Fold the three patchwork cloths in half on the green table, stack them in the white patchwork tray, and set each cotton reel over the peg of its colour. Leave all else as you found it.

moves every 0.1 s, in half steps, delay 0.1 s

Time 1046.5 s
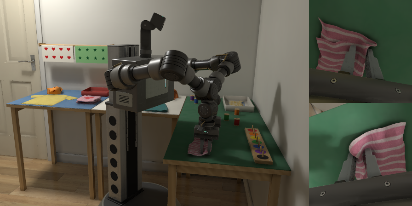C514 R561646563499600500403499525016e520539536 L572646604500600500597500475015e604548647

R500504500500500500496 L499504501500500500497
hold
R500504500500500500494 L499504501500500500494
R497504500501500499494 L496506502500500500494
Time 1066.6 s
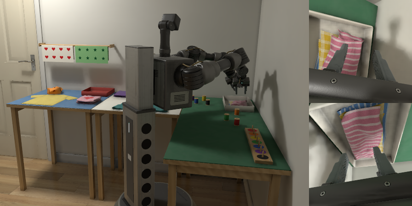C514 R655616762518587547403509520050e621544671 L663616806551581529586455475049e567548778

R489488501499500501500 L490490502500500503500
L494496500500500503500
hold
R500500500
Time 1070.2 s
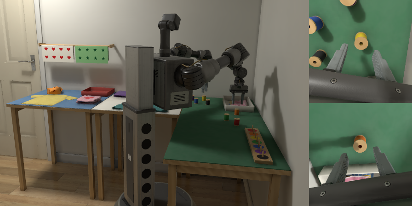C514 R641628727500600500400500500050e620538670 L600628825500600500553500585049e545545801

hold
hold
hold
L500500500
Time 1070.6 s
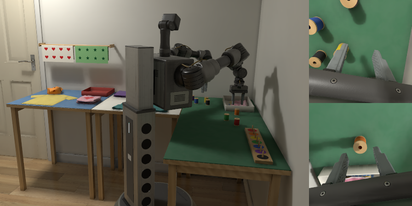C514 R641628727500600500400500500050e620538670 L600628825500600500553500585049e545546801

hold
R500502500 L501502496
R500506500 L502502489
R500514500 L503502479
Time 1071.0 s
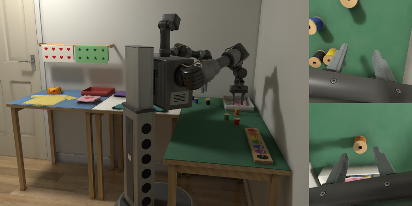C514 R641628727500600500400500500050e620538670 L600628825500600500553500585049e545546801

R500518500 L504502471
R499522499 L506504466
R499526499 L506506466
R499530499 L507506468
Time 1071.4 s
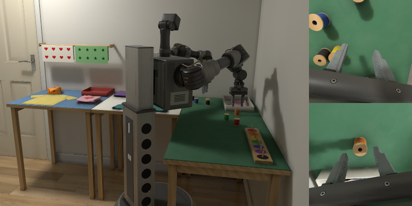C514 R641632727500600500400500500050e621541671 L601629819500600500553500585049e544546802

R501532499 L505506473
R500532500 L506508476
R500534500 L504508477e501498499
R500534500 L503508481e503494497
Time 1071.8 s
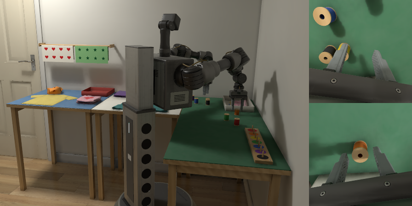C514 R641638727500600500400500500050e621544671 L602630814500600500553500585049e544546802

R500534500 L502508486e500490497
R500528500 L501506487
R499522499 L500504492
R500512500e505518497 L501502496
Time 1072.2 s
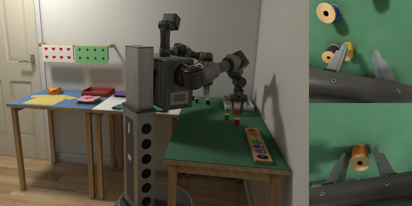C514 R641644727500600500400500500050e622550672 L602632812500600500553500585049e544545802

R500504500
hold
hold
R500500500501500501472
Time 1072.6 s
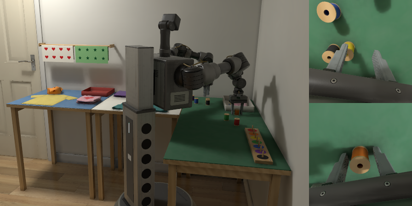C514 R641645727500600500400500500050e622551672 L603632811500600500553500585049e544545801

hold
hold
hold
hold
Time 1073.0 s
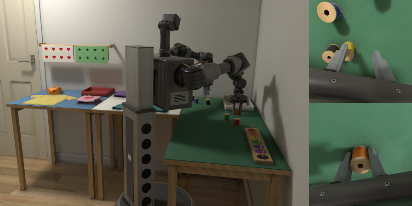C514 R641645727500600501400500500031e623551671 L603632811500600500553500585049e544545801

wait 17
R499480499 L500498497500506500500
R499458499 L500498494500512500500
R500432497499500499500 L500496492500518500500
R500420492 L501494490500522500500
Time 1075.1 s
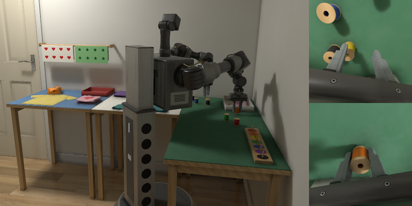C514 R641638727500600500400500500031e622547670 L603632811500600500558500581049e544545801

R499424480 L502494489500526500500
R499440465499502501500 L502496486500530500500
R500462452 L502498486500532500500
R498478445499504501500e528468442 L502498486500532500500
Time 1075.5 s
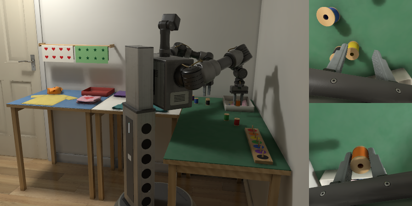C514 R641626721500600500400500500031e625538664 L603631808500600500572500569049e544543801

R496490432500504500500e533472433 L501500490500524500500
R495494421500504500500 L500500494500514500500
R496498411500504500500 L500500497
R497498404499504501500 L501498499
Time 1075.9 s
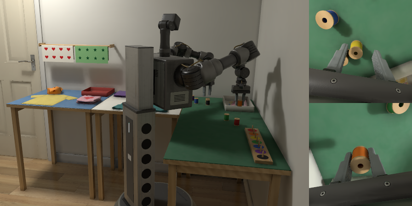C514 R640625709500600500400500503031e629534654 L603631807500600500580500560049e545542801

R497498404499504501500
R496498405499504501500
R495498407500504500500
R496498405500504500500e516490413
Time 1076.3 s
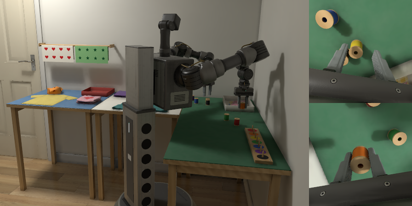C514 R639625689500600500400500506031e637532632 L603631807500600500580500560049e545542800

R496498405500504500500e512490411
R496498405499504501500e508492413
R496500405499504501500e505496410
R496498405500504500500
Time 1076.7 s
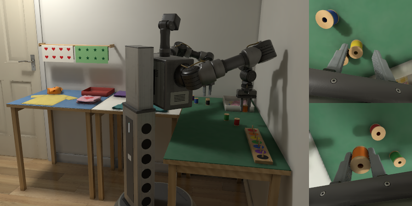C514 R639625673500600500400500508031e638531619 L603631807500600500580500560049e545542800

R496498405500504500500
R496498405
R497498407499504501500
R496498408 L500500500500502500500
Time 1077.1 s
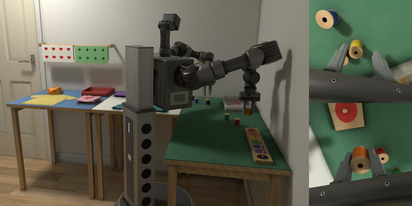C514 R638624653500600500401500511031e637531597 L603631807500600500580500560049e545542800

R495498412499504499500e482502415 L500500497500508500500
R497500419499504499500e480504423 L501500493500516500500
R497500431e480504432 L501500490500524500500
R499504441499504501500 L502500489500528500500
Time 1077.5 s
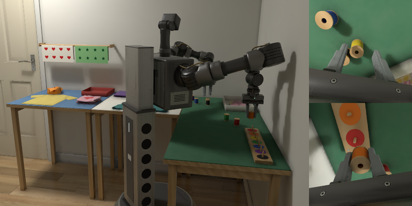C514 R637624638500600500401500513031e633533581 L603631806500600500585500553049e545542800

R501510439 L502502486500532500500
R502518432 L503504484500532500500
R502520440 L502504486500526500500
R502518459 L502502489500518500500
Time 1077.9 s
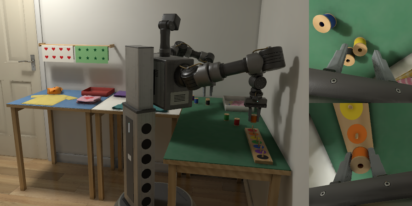C514 R637626627500600500401500514031e631535572 L604632804500600500593500536049e545541800

R502512480 L501502496500510500500
hold
R500500500
hold
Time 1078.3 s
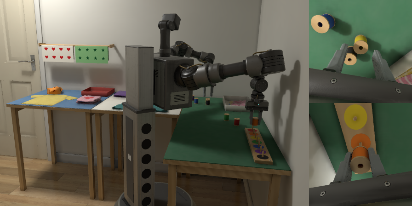C514 R637629623500600499401500514031e629538568 L604632803500600500595500530049e546541799

L499500499
R500500500
R500502500
R500506500501500499500
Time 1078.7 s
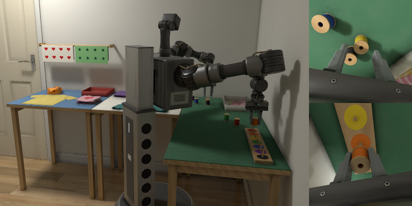C514 R637629623500600499401500514031e629538567 L604632803500600500595500531049e546541799

R499510499
R499512499
R499512499
R500512500
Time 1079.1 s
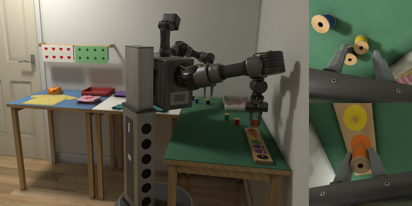C514 R637631623500600500401500514031e629540567 L604632802500600500595500531049e546541799

R500514500
R499514499
R499512499
R500512500503498500500
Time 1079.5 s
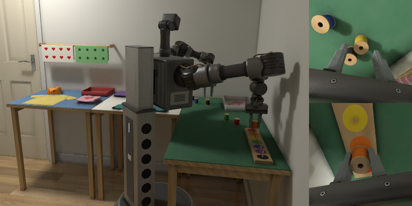C514 R637633623500600500401500514031e630541567 L604632803500600500595500531049e546541799

R500512500
R500514500500500500500
R500512500
R500512500
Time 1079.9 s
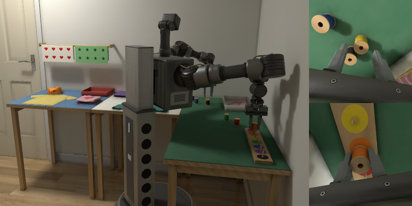C514 R637636623500600500401500514031e630543567 L604632802500600500595500531049e546541799

R500512500
R500514500
R500512500
R499512501
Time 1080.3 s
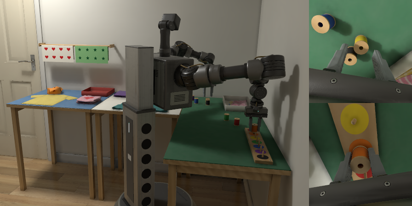C514 R637638623500600500401500514031e631544568 L604632803500600500595500531049e546541799

R499512501e503502505
R500512500e503502505
R501510499e501502501
R500508500e501504501
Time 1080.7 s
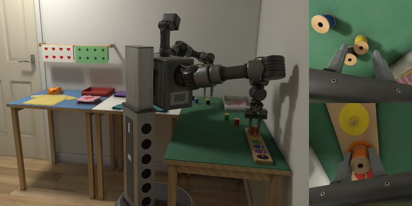C514 R637641623500600500401500514031e631545569 L604632803500600500595500531049e546541799

Re500500500
hold
hold
hold
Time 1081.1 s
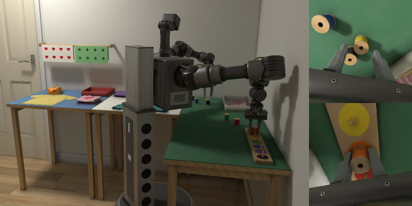C514 R637641623500600500401500514031e631545569 L604632803500600500595500531049e546541799

R499502499500500500519 L500506500
L500514500
L501526501
R500500500 L501532501
R500492500 L501534501
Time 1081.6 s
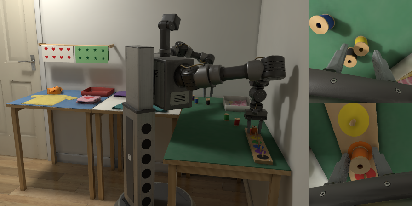C514 R637641623500600500401500514050e631545569 L604634803500600500595500531049e546543799

R500482500 L500534500
R500472500 L500534500
R500464500 L497534500
R500460500 L499528501
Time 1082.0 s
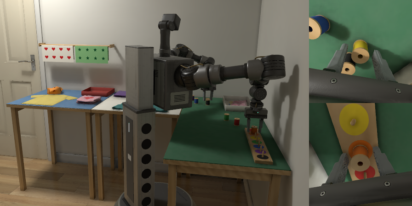C514 R637638623500600500401500514050e630543568 L604642803500600500595500531049e548548800

R500460500 L500520500
R500462500 L500510500
R500460500 L500504500501500499473
R500460500
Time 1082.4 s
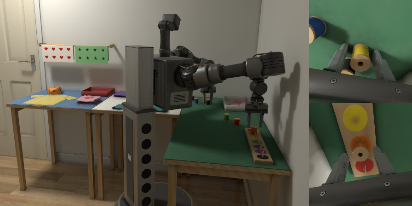C514 R637631623501600500401500514050e629540567 L604645803500600500595500531049e548550800

R500460500
R500470500 L500498500
R500478500 L500496500
R500488500 L500488500
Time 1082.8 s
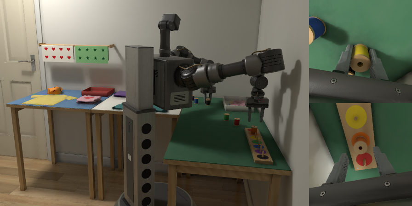C514 R637624623500600500401500514050e627537565 L604645803500600500595500531031e548550800

L500478500
L500464500
L499454499
L499448499
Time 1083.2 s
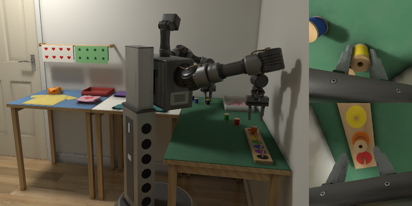C514 R637622623500600500401500514050e627536565 L604641803500600501595499531031e546546800

L499450499
L500450500
L500450500
L500448500
